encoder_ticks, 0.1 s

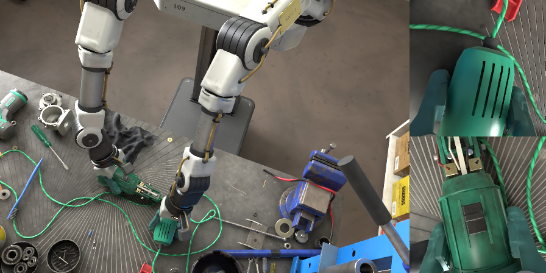R joints 3 79 2 70 49 32 46, 560 -115 34, 17 42 -89, 99 -6 16, 52. L joints -24 87 -21 56 -107 -15 -28, 640 44 36, 49 -15 -86, 13 -96 24, 53. Torso joints 788. Camera 808 106 972, -43 -5 -90, -33 94 10
2087,2945,2070,2841,2604,2410,2573,52,1774,3040,1808,2690,829,1873,1730,53,788

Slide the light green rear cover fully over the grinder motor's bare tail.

2134,2946,2105,2843,2618,2433,2525,42,1780,2975,1864,2788,900,1958,1716,43,788
